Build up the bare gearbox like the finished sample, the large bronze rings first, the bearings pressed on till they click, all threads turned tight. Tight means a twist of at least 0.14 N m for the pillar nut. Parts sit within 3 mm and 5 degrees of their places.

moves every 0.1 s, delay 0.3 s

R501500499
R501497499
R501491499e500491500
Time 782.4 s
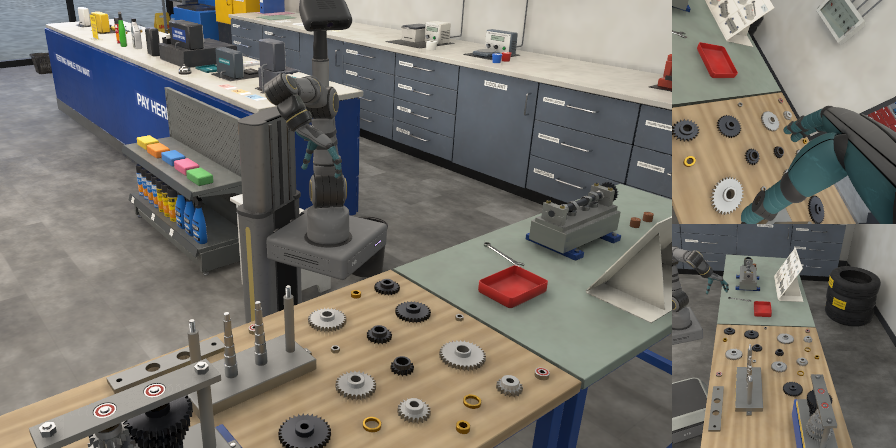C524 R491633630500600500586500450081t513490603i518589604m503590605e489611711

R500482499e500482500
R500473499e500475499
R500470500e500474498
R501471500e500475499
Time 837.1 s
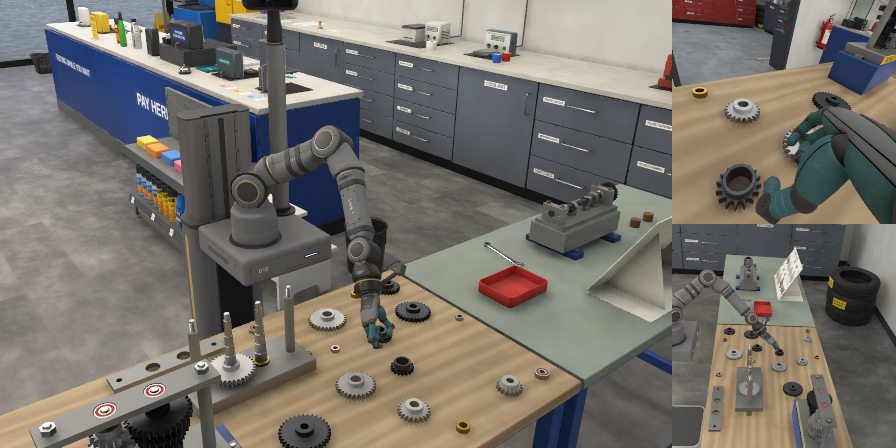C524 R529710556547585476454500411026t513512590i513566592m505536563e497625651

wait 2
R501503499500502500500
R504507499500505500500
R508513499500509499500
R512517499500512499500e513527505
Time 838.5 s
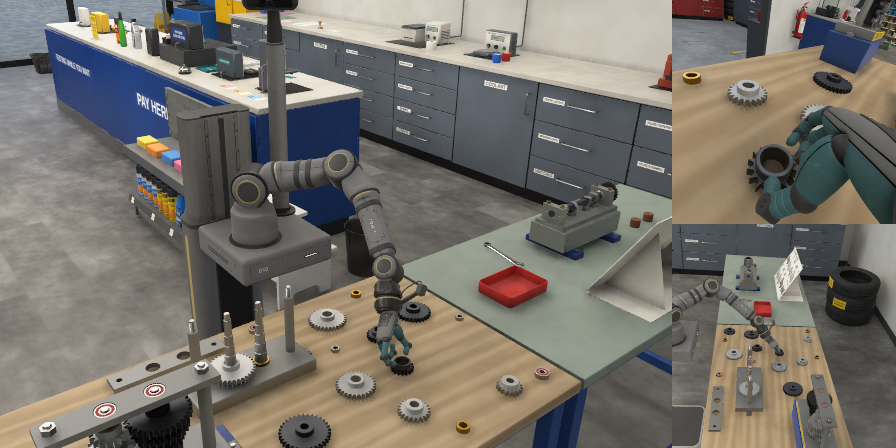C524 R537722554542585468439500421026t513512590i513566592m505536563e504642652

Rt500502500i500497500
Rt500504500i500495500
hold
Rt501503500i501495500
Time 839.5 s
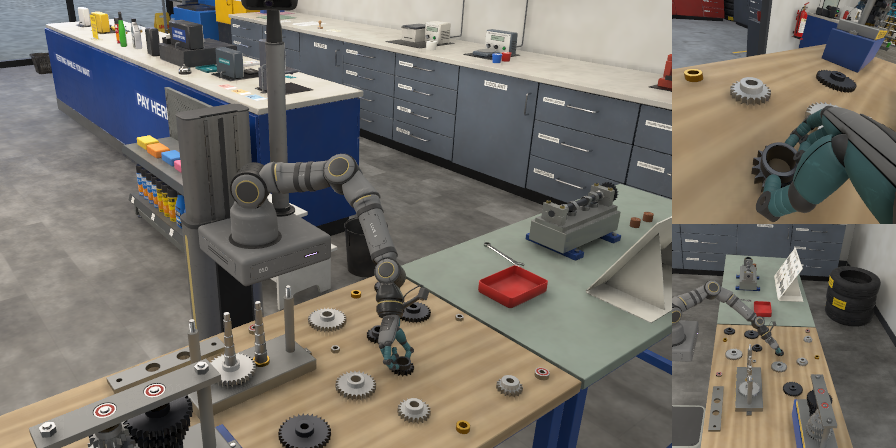C524 R538724553542585468439500420022t513514591i514561592m505536560e505644651

R501497500m500500498
R500493500t500508498i501491498m500500497
R499489500t501507498i501492498
R499489500t500504499i500495499m500500498
R500491499i501495498m500501498
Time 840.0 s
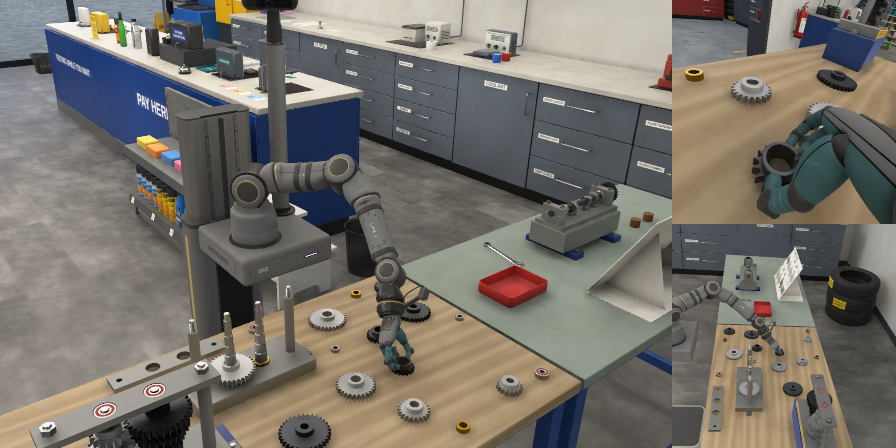C524 R539724553542585468439500420020t513516591i514560591m505537557e505644651

R499494499i501494498
Rt501505498i501493497
R499498500t501506498i501492497m500500499
Rt501507498i501491497
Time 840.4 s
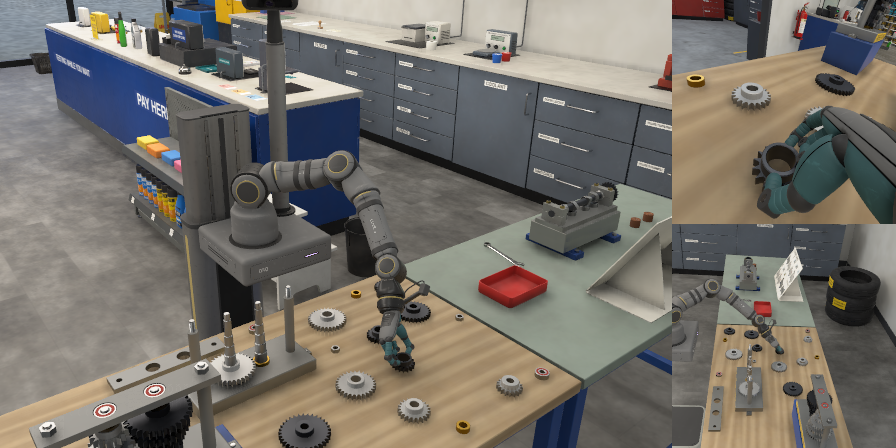C524 R539720553542585468439500420020t513516591i514561592m505537554e504642651

Rt501508498
R498498499t501509497i502490496
R494495499
R488489498
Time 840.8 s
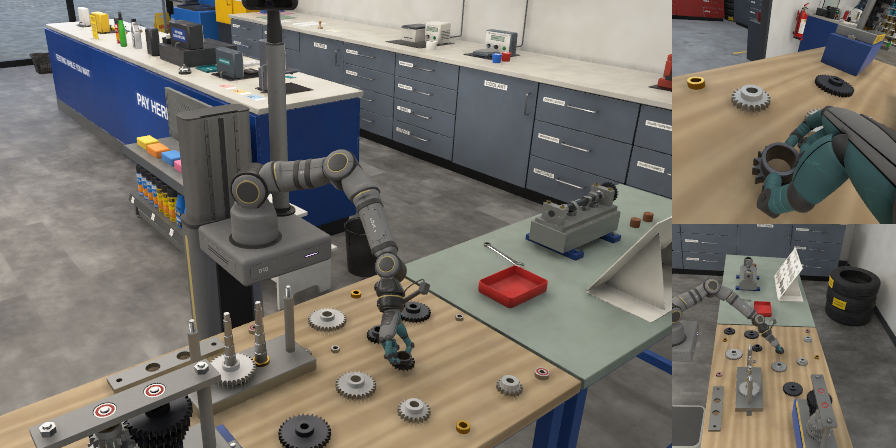C524 R538720553542585468439500420020t513516591i514561592m505538553e504641652

R477480496
R466471494500499500500
R457463493500498500500
R452459492500497500500
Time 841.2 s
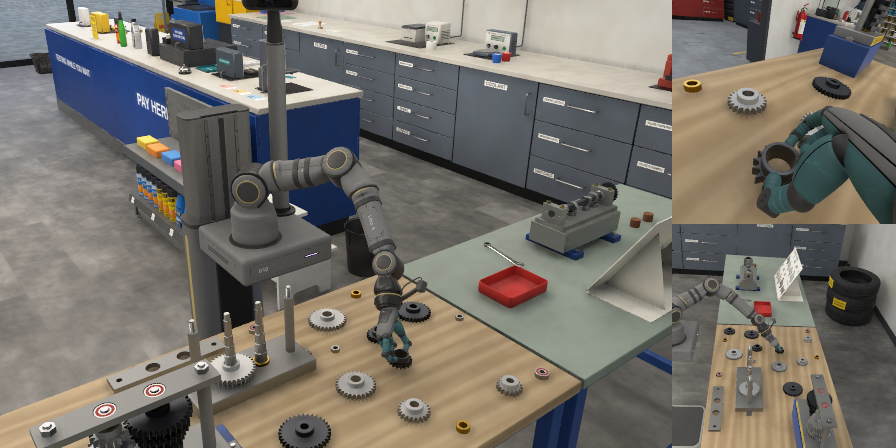C524 R536718553542585468439500420020t514516591i514561592m505538553e504640652

R450457492
R449457491500498500500
R450457492500498500500
R449457491500497500500
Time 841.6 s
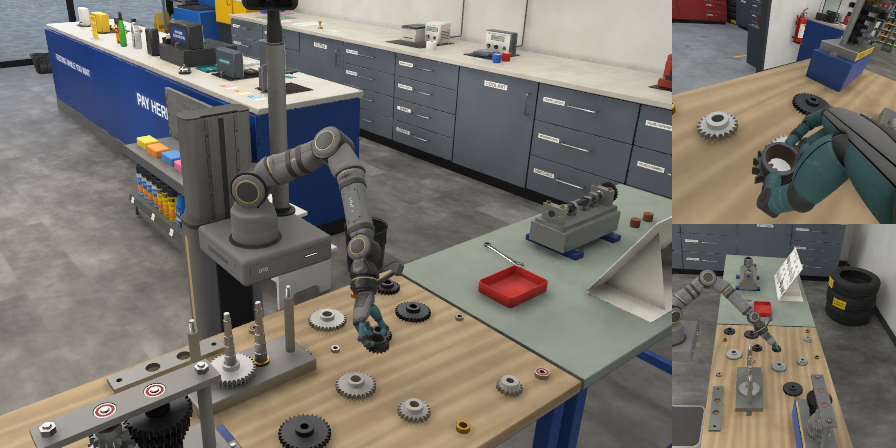C524 R521704550543585469442500419020t514516591i514561592m505538553e498626651

R449457491
R450457491500497500500
R452459492
R456461493500498500500
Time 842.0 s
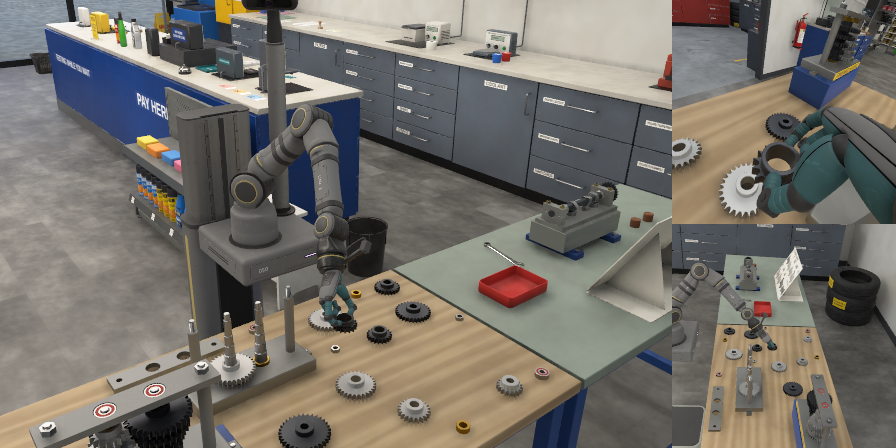C524 R503689547544584470444500417020t514516591i514561592m505538553e484610649

R464469494501498500500
R475477495
R486487497
hold
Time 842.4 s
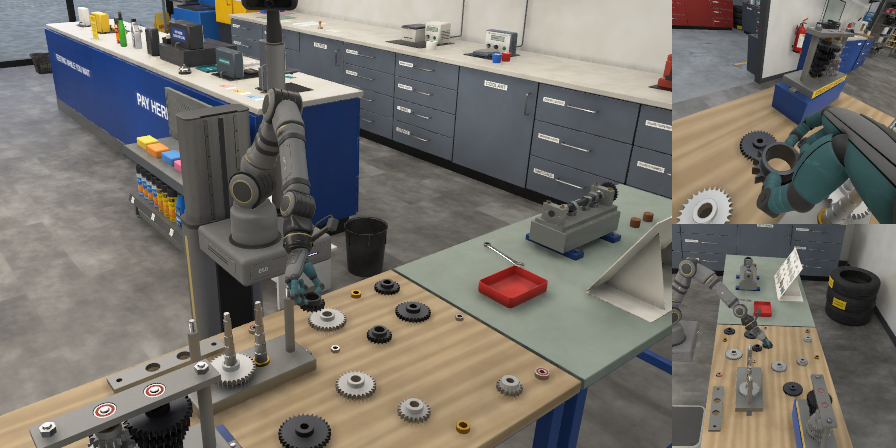C524 R486675545545584471446500416020t514516591i514561592m505538553e466599649

hold
hold
hold
hold
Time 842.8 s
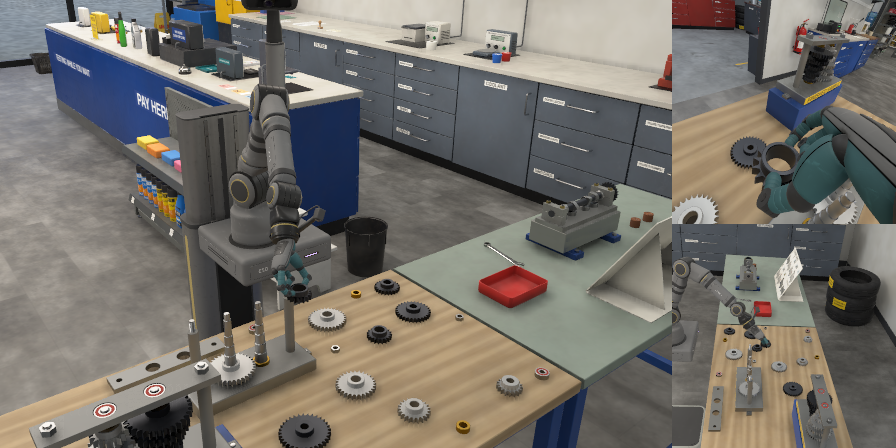C524 R481670544545585472447500415020t514516591i514561592m505538553e458597649

hold
R500501500
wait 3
B499499500
B492494500
B480485500
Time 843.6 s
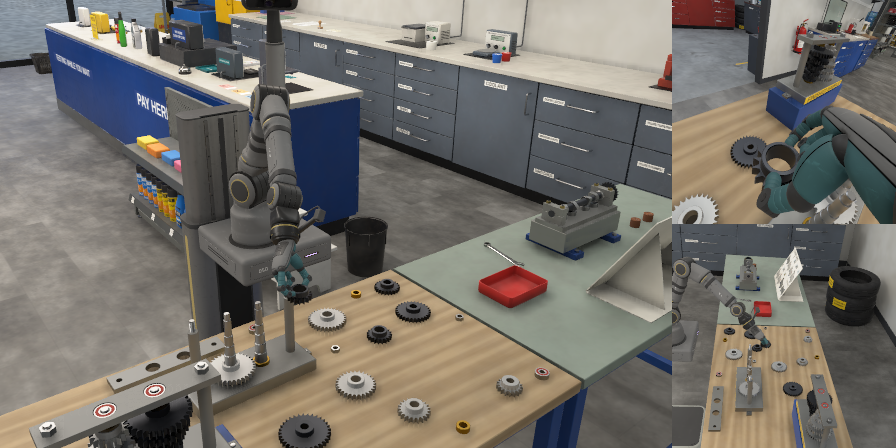C524 R481671544545585472447500415020t514516591i514561592m505538553e459597649

B469475500
B463470501
B464472501
B472478500
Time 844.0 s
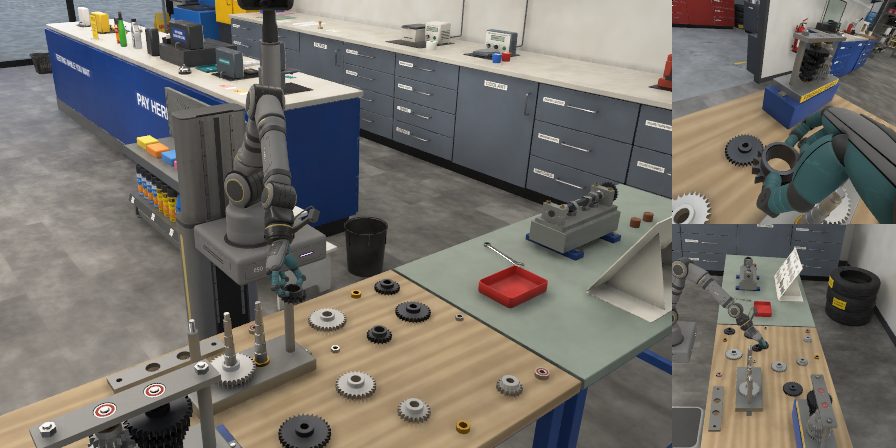C524 R476671546545585472447500415020t514516591i514561592m505538553e454597650

B485488500
hold
hold
hold
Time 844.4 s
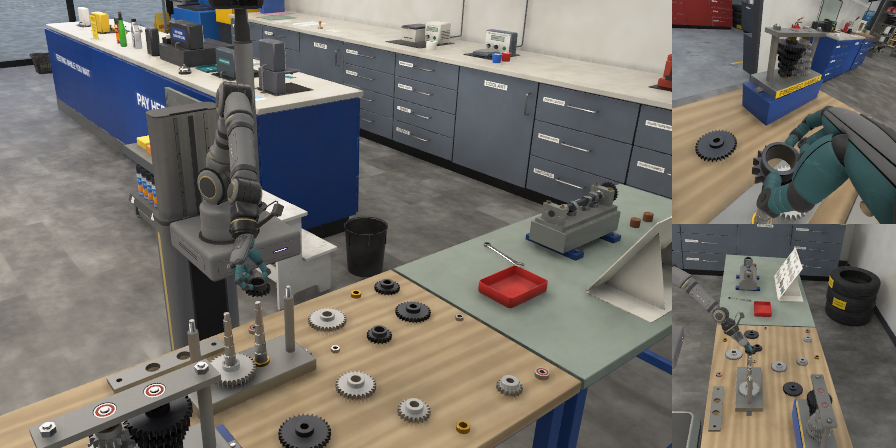C524 R458670551546584472447500415020t514516591i514561592m505538553e437597655

hold
hold
hold
R500502500
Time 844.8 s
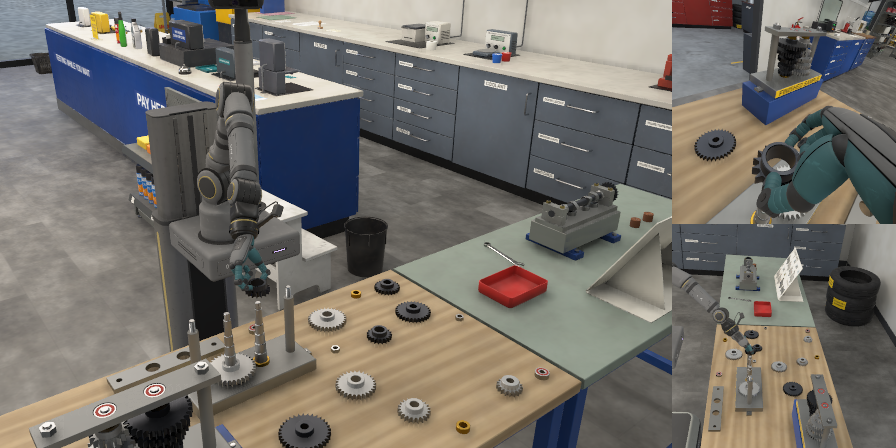C524 R458671550545585472447500415020t514516591i514561592m505538553e435597655

R500505499
R500510499
R500515499
R500521500
R500526500
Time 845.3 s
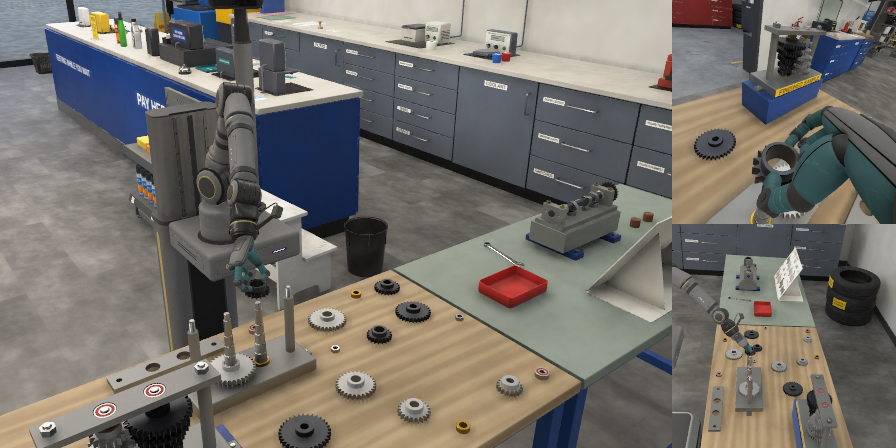C524 R458672550545585472447500415020t514516591i514561592m505538553e436597655

R500531500
R500535499
R500539499
R499540500
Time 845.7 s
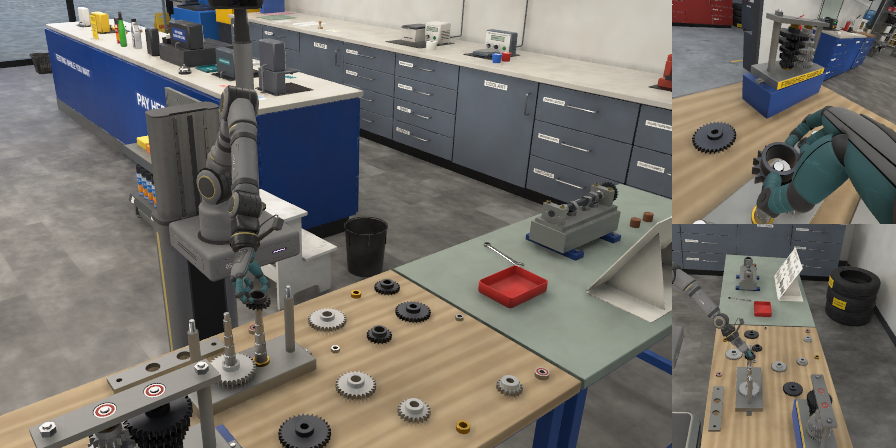C524 R458680550545585472447500415020t514516591i514561592m505538553e439599652

R499540500
R499538500
R499533500
R500527500
